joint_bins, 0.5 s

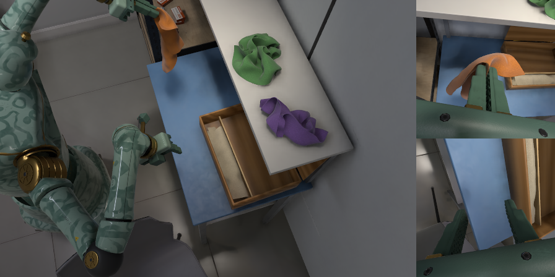R joints 141 76 -97 133 -126 108 -61, 493 -318 154, 44 -3 -90, 89 -12 44, 50. L joints 144 13 -71 81 -135 108 17, 607 -14 415, 72 -26 -64, -34 -94 0, 3. Torso joints 129. Base. Camera 434 -703 1144, 18 35 -92, 90 -44 0

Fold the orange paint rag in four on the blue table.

123 145 142 122 161 82 75 117 122 126 127 138 124 125 139 1 128 128 128 128
